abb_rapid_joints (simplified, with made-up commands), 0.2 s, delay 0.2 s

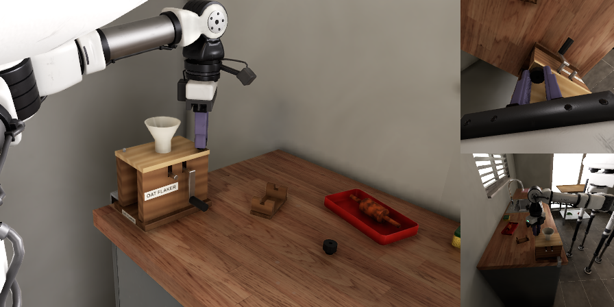R joints -38 103 85 69 79 99 44, 856 32 959, 0 0 -100, -97 -25 -1, 22. Torso joints 550. Base. Camera 102 -248 1261, 89 26 -38, 30 -95 5
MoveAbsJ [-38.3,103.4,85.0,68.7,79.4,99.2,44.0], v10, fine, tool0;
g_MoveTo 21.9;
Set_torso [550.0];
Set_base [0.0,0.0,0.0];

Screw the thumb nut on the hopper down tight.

MoveAbsJ [-38.3,101.7,82.5,67.8,81.1,101.2,100.9], v50, fine, tool0;
g_MoveTo 0.0;
Set_base [0.1,0.1,0.0];
